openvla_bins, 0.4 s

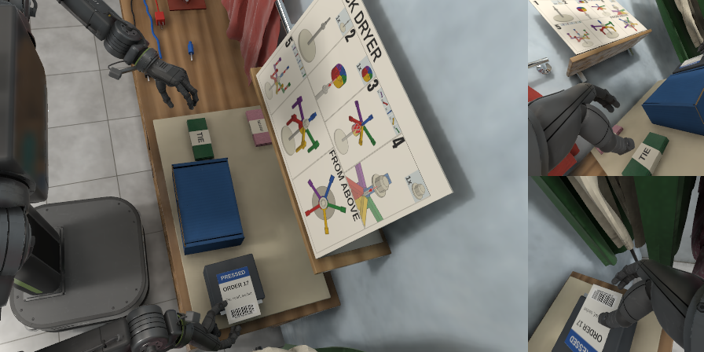R -76 310 892, 52 -33 79, 38 92 13, 50, tips 13 8 105, 20 70 105, 5 71 105, -8 34 56, -18 33 50. L -211 -183 1036, 26 72 64, -89 -7 44, 54, tips 13 -6 104, 20 -73 105, 5 -73 105, -8 -34 55, -18 -33 50. Base. Camera 1056, 18 -40 -90

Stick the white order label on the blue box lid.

134 134 135 163 112 168 156 128 128 128 128 128 128 128 128 128 128 128 128 128 128 128 128 128 128 128 128 128 170 128 128 128 128 128 128 128 128 128 128 128 128 128 128 128 128 128 128
